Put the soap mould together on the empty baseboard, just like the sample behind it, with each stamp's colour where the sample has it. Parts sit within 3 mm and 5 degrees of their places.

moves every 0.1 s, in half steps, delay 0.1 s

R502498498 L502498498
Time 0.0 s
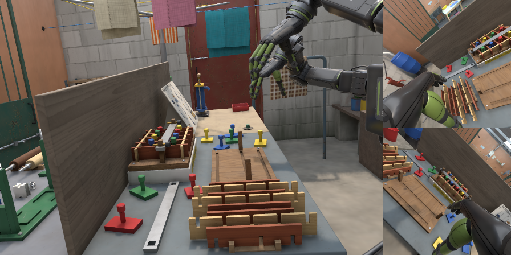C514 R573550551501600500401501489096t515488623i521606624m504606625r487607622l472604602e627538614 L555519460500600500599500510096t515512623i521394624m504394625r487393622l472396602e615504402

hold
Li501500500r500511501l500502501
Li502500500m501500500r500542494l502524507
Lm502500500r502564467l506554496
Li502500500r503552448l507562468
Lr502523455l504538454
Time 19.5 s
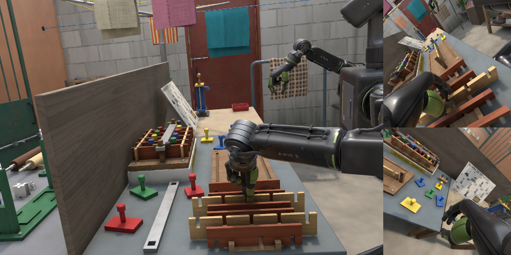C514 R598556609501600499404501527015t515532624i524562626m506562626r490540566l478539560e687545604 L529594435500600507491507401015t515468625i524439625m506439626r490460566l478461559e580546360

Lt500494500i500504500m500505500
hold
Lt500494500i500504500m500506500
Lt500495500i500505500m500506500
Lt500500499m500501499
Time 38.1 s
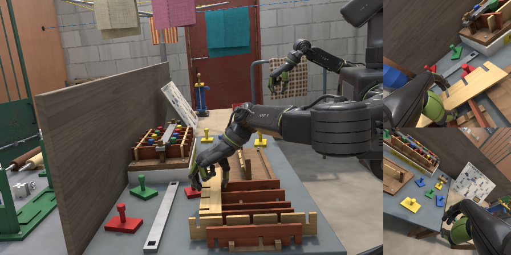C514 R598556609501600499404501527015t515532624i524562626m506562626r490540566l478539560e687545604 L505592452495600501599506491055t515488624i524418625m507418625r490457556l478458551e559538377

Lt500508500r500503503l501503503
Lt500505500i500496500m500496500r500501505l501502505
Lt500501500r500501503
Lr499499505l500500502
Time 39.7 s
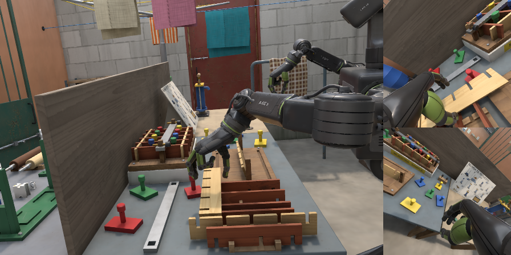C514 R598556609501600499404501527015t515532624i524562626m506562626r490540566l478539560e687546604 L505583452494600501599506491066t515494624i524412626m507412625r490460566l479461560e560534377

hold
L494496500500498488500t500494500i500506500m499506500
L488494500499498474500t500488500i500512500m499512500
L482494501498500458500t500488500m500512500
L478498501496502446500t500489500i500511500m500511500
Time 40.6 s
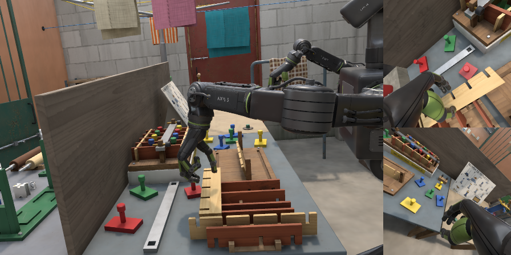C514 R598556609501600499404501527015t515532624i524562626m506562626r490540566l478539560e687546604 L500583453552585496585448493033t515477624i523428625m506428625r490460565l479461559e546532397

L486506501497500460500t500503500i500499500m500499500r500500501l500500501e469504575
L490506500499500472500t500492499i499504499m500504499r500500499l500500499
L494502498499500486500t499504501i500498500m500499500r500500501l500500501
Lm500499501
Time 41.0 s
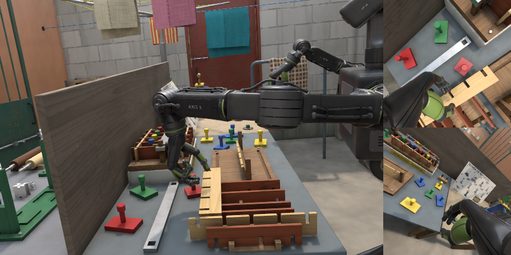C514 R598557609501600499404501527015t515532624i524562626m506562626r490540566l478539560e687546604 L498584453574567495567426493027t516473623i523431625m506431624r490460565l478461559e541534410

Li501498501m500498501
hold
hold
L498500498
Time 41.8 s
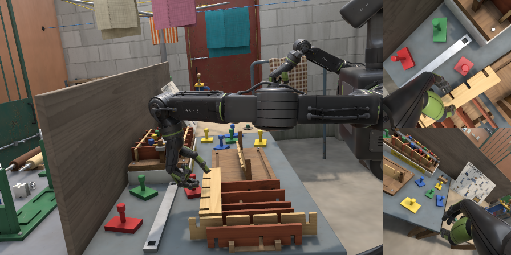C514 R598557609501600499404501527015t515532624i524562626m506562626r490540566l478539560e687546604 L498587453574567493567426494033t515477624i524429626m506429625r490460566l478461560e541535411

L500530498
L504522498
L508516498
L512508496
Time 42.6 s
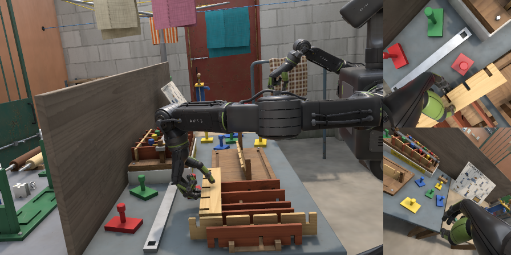C514 R598557609501600499404501527015t515532624i524562626m506562626r490540566l478539560e687546604 L502593453574567493567426494033t515477624i524429626m506429625r490460566l478461560e542538407

L504490498
L502486498
L504488498
L502492498
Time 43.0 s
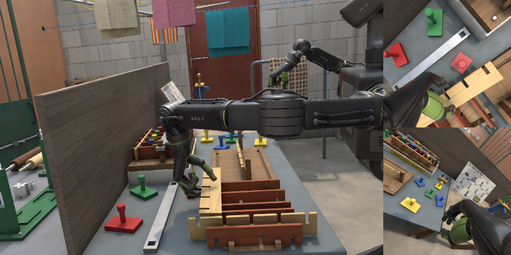C514 R598557609501600499404501527015t515532624i524562626m506562626r490540566l478539560e687546604 L502591453574567493567426494033t515477624i524429626m506429625r490460566l478461560e542537406

hold
hold
hold
L498500500t500495500i500506500m500505500
L498500502502500500500
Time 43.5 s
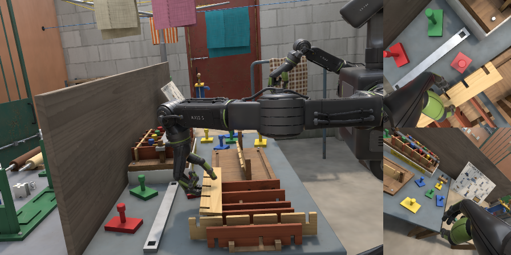C514 R598557609501600499404501527015t515532624i524562626m506562626r490540566l478539560e687546604 L502590453574567493567426494033t515477624i524429626m506429625r490460566l478461560e542537406

L498496500t500495500i500506500m500505500
L500492498t500496500i500504500m500504500
L502490498t500498499i499502499m500501499
L504490498t501492498i499505498m500504498r500499498l501500498
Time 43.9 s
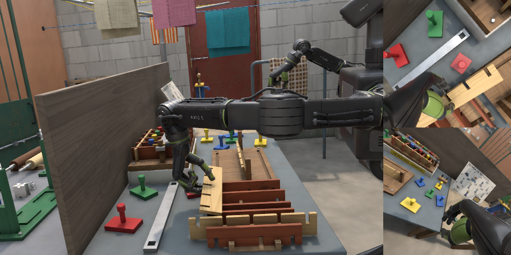C514 R598557609501600499404501527015t515532624i524562626m506562626r490540566l478539560e687546604 L502590453574567494567426493020t515471624i524436626m506436625r490460566l478461560e542537406

L506490498t502485495i498508497m500507497r500500497l501500497
L506490498t502484495i499508497m500507497r500500497
L506490498t501489496i499506498r500500497l501500497
L504490498t500495499i500505499m500503499r500500497
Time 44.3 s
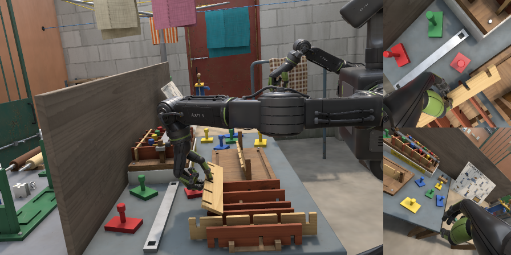C514 R598557609501600499404501527015t515532624i524562626m506562626r490540566l478539560e687546604 L503588453574567494567426493004t516461621i523441623m506441623r490460563l479461557e542536405

Lt499500501i500502500m500501501r500500497l501500498
L502498498r500500497l500500498
Lt500500501i500502500l500500498
Lt500501501i500501501m500500501r500499497l500499498
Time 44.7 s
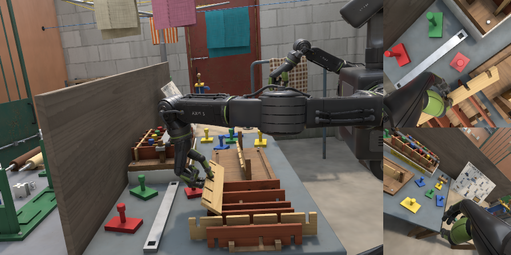C514 R598557609501600499404501527015t515532624i524562626m506562626r490540566l478539560e687546604 L503587453574567494567426493006t516462622i523442624m506441624r490460560l479461554e542536405

Lr500499499l500499499
Lt501495498i500503499m500503499r499498499
Lt501492497i499505498m499504498l500499499
Lr500499499
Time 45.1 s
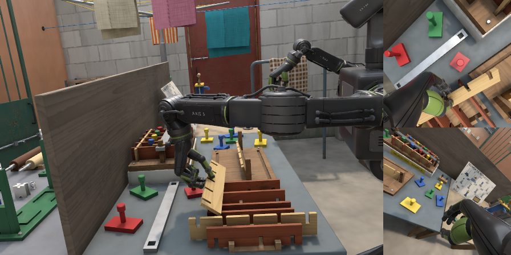C514 R598557609501600499404501527015t515532624i524562626m506562626r490540566l478539560e687546604 L503587453574567494567426493005t516462623i523443625m506442624r490459558l479460553e542536405

Lt500492498i499506499m500505499r500499498
Ll500499499
hold
L500494498t501490497i499507498m499505498r500499499
L500474498
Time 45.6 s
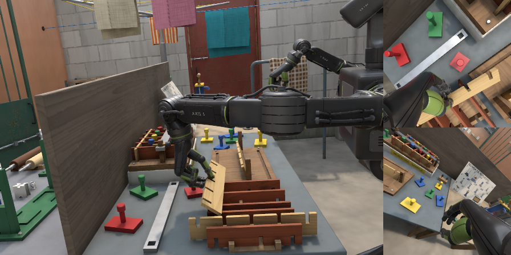C514 R598557609501600499404501527015t515532624i524562626m506562626r490540566l478539560e687546604 L503587453574567494567426493004t516462623i523444625m506443624r490457556l478458551e542535405

L502450500t501489496
L508426508500500504500e506462502
L519410521502498510500e510450496
L544420548503498520500e517454483
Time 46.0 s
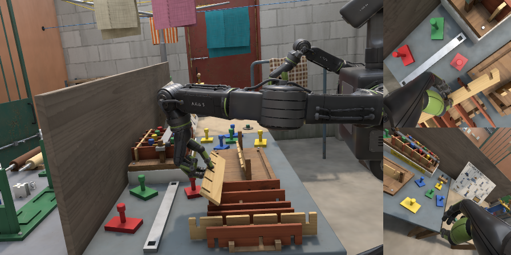C514 R598556609501600499404501527015t515532624i524562626m506562626r490540566l478539560e687545604 L504575455572569494568427493003t516462623i523444625m506443624r490457556l478458551e544528405

L565444570503498530500e519462479
L577470585505498538500e517468483
L583486589505498540500e510472496
L585494591505498540500e503470516
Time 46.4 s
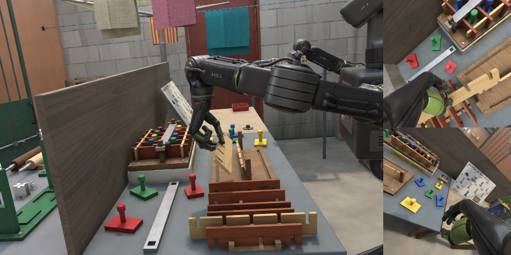C514 R598557609501600499404501527015t515532624i524562626m506562626r490540566l478539560e687545604 L518566471553584497584447493003t516462623i523444625m506443624r490457556l478458551e547521402

L583496591507498540500e501464536
L583496591507498538500e498460556
L583496591507496538500e497454578
L583498591507496540500e502450600
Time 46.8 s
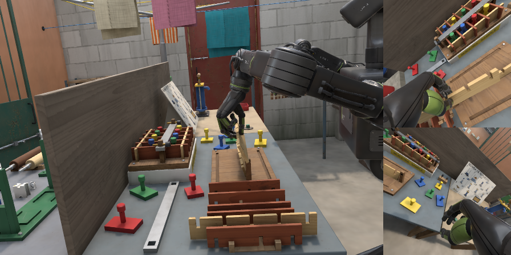C514 R598557609501600499404501527015t515532624i524562626m506562626r490540566l478539560e687545604 L535566491526597501596475493003t516462623i523444625m506443624r490457556l478458551e547512414

L583504589505498540500e510452620
L575524581505498536500e513466631
L565546570505498530500e515486631
L546568550503498522500e512510615
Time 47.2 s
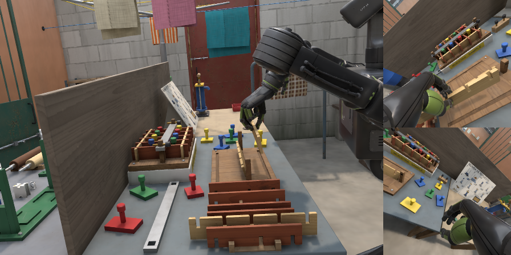C514 R599556610501600499404501527015t515532624i524562626m506562626r490540566l478539560e687545604 L552569510496600504600504494003t516462623i523444625m506443624r490457556l478458551e549504441

L527580529501498514500e503528586
L514570512e498532556
L504550502502500502500
L500524498
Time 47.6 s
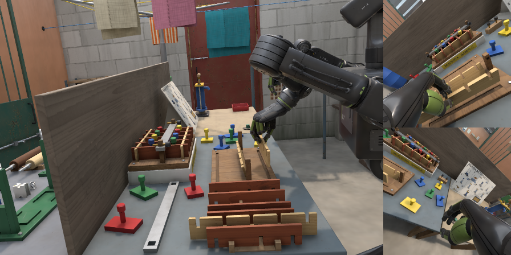C514 R598557609501600499404501527015t515532624i524562626m506562626r490540566l478539560e687545604 L557585516487599505599513495003t516462623i523444625m506443624r490457556l478458551e549510454

L500506498
hold
hold
L500504498506500496500
L498512498510498492500
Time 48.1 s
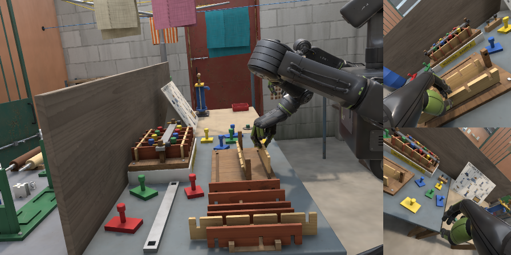C514 R598557609501600499404501527015t515532624i524562626m506562626r490540566l478539560e687545604 L557587516487599506599513495003t516462623i523444625m506443624r490457556l478458551e549511454

L498514498
L498512498502500498500
L500508498
L500506496
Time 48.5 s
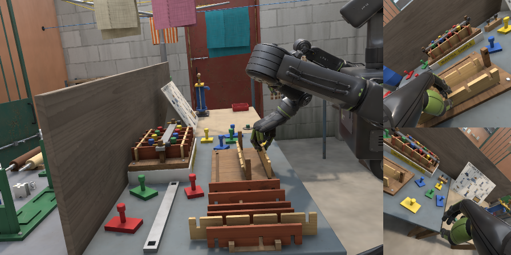C514 R598557609501600499404501527015t515532624i524562626m506562626r490540566l478539560e687545604 L557590516491599510599510496003t516462623i523444625m506443624r490457556l478458551e547514453

L500504494
L498502494
L498504496498500500500
L500506498496500500500
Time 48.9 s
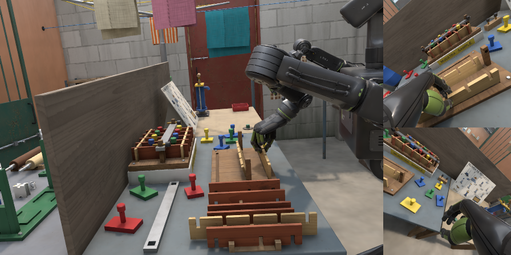C514 R598557609501600499404501527015t515532624i524562626m506562626r490540566l478539560e687545604 L557591516491599510599510496003t516462623i523444625m506443624r490457556l478458551e547514453

L502506500496500502500
L500504500496500502500
L500504500
L500502500
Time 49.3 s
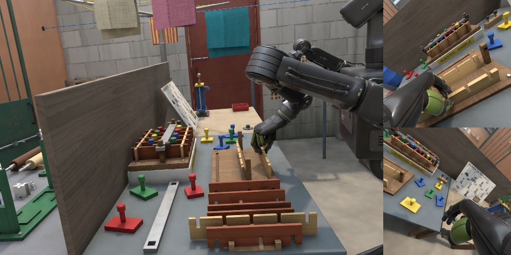C514 R598557609501600499404501527015t515532624i524562626m506562626r490540566l478539560e687545604 L557593516490599507599511495003t516462623i523444625m506443624r490457556l478458551e547515455

hold
hold
Lt500492498i499506498m500504499
Lt500497499i500502499m500501499
Lt500501500i500499500m500499500
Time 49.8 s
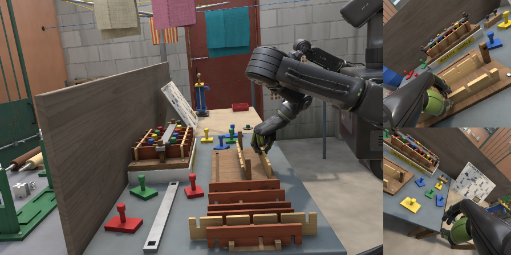C514 R598557609501600499404501527015t515532624i524562626m506562626r490540566l478539560e687545604 L557593516490599507599511495004t515463624i523444625m506443625r490457556l478458551e547515455

Lt500503500i500497500m500497500
hold
Li500498500m500498500
Li500497500r500501502l500501501
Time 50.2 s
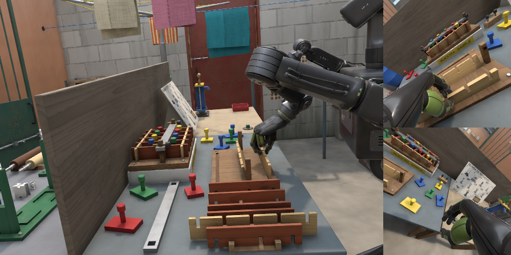C514 R598557609501600499404501527015t515532624i524562626m506562626r490540566l478539560e687545604 L557593516490599507599511495010t515465623i523441625m506440625r490457556l478458551e547515455

Lt500501500m500499500r500500504l500500503
Lt500502501i500498500m500499501r500501505l500501504
Lr500501503l501503504
L498496498r500503504l501502505
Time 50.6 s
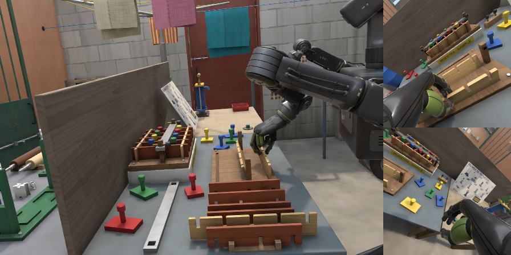C514 R598557609501600499404501527015t515532624i524562626m506562626r490540566l478539560e687545604 L557593516490599507599511495013t515467624i523439625m506439625r490458561l478460555e547515455

L498480498t500501500m500499500r500502503
L494462500r500501504
L468458501496502498500r500500502l500500502e503476472
L438464504494502496500r500500502e497482462
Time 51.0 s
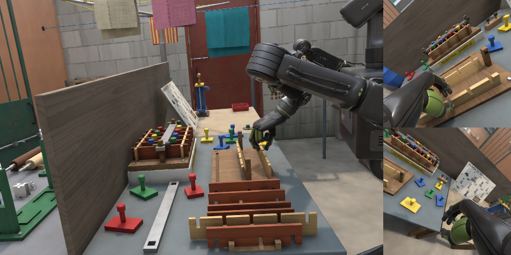C514 R599557609501600499404501527015t515532624i524562626m506562626r490540566l478539560e687546604 L554587516490599506599510495015t515468624i523439625m506438625r490460565l479461559e548512452

L420480505494504494500e491498464
L418494505494504494500
L438508504494504496500
L464514503
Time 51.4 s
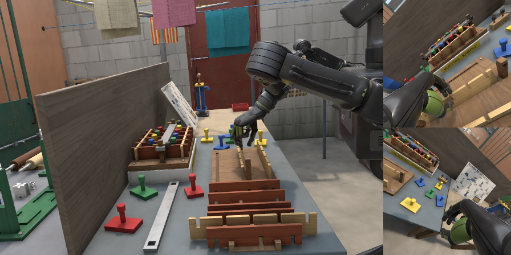C514 R598557609501600499404501527015t515532624i524562626m506562626r490540566l478539560e687545604 L538586518495600501600505491015t515468624i523439625m506438625r490460566l478461560e546513445

L484510501
hold
hold
hold
L500512496
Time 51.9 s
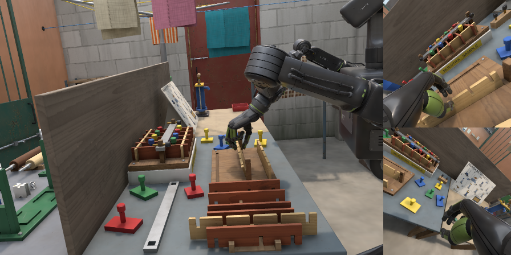C514 R598557609501600499404501527015t515532624i524562626m506562626r490540566l478539560e687545604 L536587518495600501599505491015t515468624i523439625m506438625r490460566l478461560e545514445

L502524496
L502528498
L502524498
L502514498
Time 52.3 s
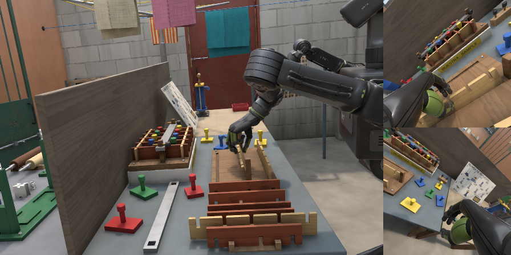C514 R598557609501600499404501527015t515532624i524562626m506562626r490540566l478539560e687545604 L537592518495600501599506491015t515468624i523439625m506438625r490460566l478461560e544517446

hold
L500500498
hold
Lt500496500i500504500m500505500
hold
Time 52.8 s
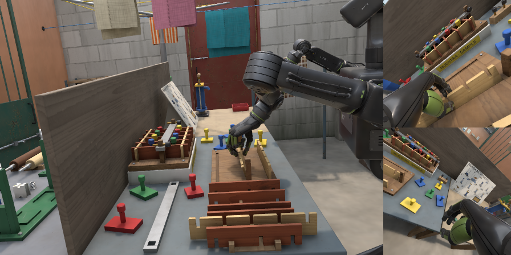C514 R598557609501600499404501527015t515532624i524562626m506562626r490540566l478539560e687545604 L537593518495600501599506491015t515468624i523439625m506438625r490460566l478461560e544518447

Lt500496500i500505500m500505500
Lt500496500i500505500m500505500
Lt500501500i500505500m500505500
Lt500498499i500501499m500501499
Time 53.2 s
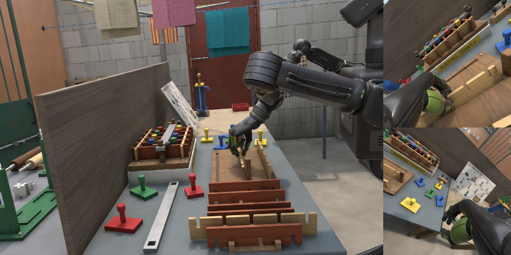C514 R598557609501600499404501527015t515532624i524562626m506562626r490540566l478539560e687545604 L537593518494600501599506491006t515465625i524444626m506444626r490460566l478461560e544518447

Lt501493498i499502499m500502498r500499499l500500498
Lt501489497i499501499r500500497l501500497
L500498498i499503499m500503498
L502498498i499504498m500504498r500500497l501499497
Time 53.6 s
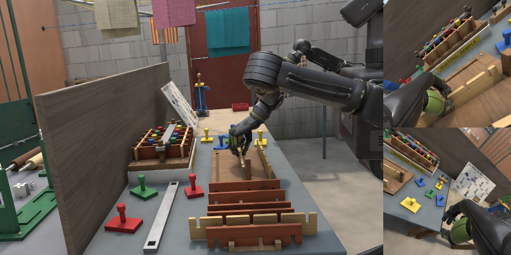C514 R598557609501600499404501527015t515532624i524562626m506562626r490540566l478539560e687545604 L537593518495600501599505491005t515464624i523444626m506444625r490460564l479461558e544518447

L506498496m500505498r500500497
L508498496r500500497l501500498
L508498498i500504499r500500497l500500498
L508498498
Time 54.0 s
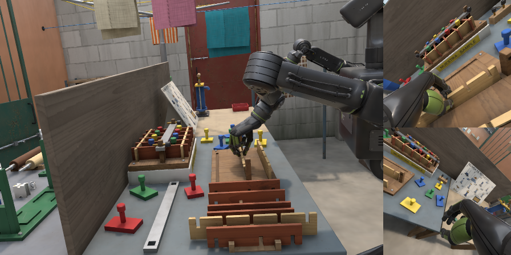C514 R598557609501600499404501527015t515532624i524562626m506562626r490540566l478539560e687545604 L538593518494600501599506491004t515464624i523444625m506444625r490460561l479460555e544518447

L508498498r500499497l500500498
L506498498
Lm500503499l500499498
Lr499499498
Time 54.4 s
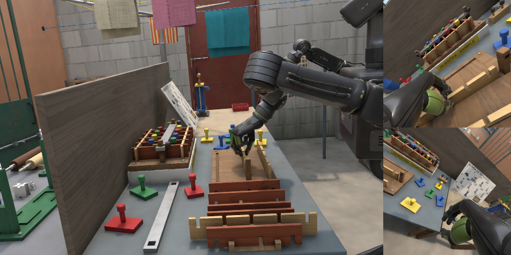C514 R598557609501600499404501527015t515532624i524562626m506562626r490540566l478539560e687545604 L539593518494600501599506491004t515464624i524445625m506445625r491459558l479460553e544518447

hold
Lt501493498i499502499m500502499r500499499
Lt500498500i500501500m500501500r500500501
Lt500501500i500499500m500499500r501501501
Lt500503500i500497500m500497500
Lt500504500i500496500m500495500
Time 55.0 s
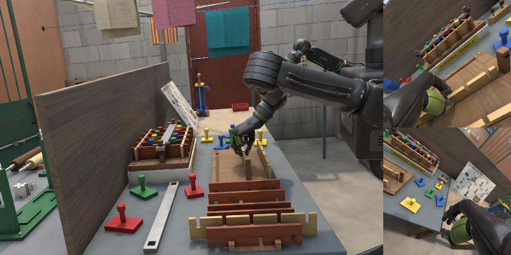C514 R598557609501600499404501527015t515532624i524562626m506562626r490540566l478539560e687545604 L540593518494600501599506491007t515466625i524443625m507443625r491459557l478459552e544517447

Lm500496500
Lt500501500i500497500m500497500r500501502l500501502
Lr499501504l500501504
Ll500501503
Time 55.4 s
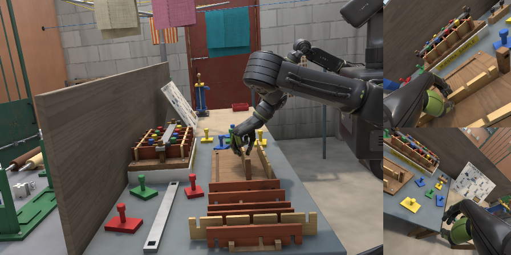C514 R598557609501600499404501527015t515532624i524562626m506562626r490540566l478539560e687545604 L539593518494600501599506491013t515468625i524440625m507439625r491460558l478460553e544517447

Li500499500r499499505l500501505
hold
Lr500499503l501500504
L500494498r500500502
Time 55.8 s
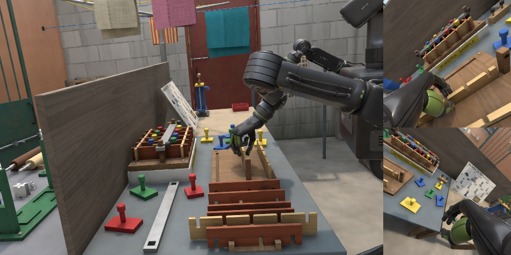C514 R598557609501600499404501527015t515532624i524562626m506562626r490540566l478539560e687545604 L539593518494600501599506491014t515468624i524439625m507439625r490459564l478461558e544518447

L500476496r500500502e506482494
L498454492502504498500e509470480
L497434472502512498500e508460446
L494424444500522500500
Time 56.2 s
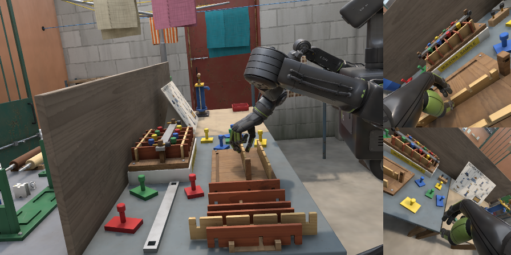C514 R598557610501600499404501527015t515532624i524562626m506562626r490540566l478539560e687545604 L539586517495600502599505489014t515468624i524438625m507439625r490459566l479461560e545512441

L489440412500534500500
L486466391500544500500
L484486381500550500500
L484496379500550500500e549542318
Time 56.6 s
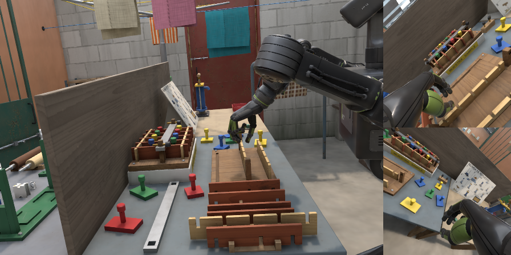C514 R598556609501600499404501527015t515532624i524562626m506562626r490540566l478539560e687545604 L537576497495600503592506462014t515468624i524438625m507439625r490459566l479461560e549512407

L486498377500550500500e572554325
L486500379500550500500e588568339
L486500385500548500500e595570365
L486500389500546500500
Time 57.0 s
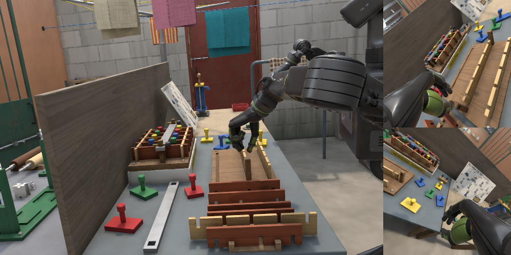C514 R599556609501600499404501527015t515532624i524562626m506562626r490540566l478539560e687545604 L534575471496600505572506431014t515468624i524438625m507439625r490459566l479461560e566526373

L484500391500546500500
L484500391500546500500
L484502387500548500500
L484502383500550500500
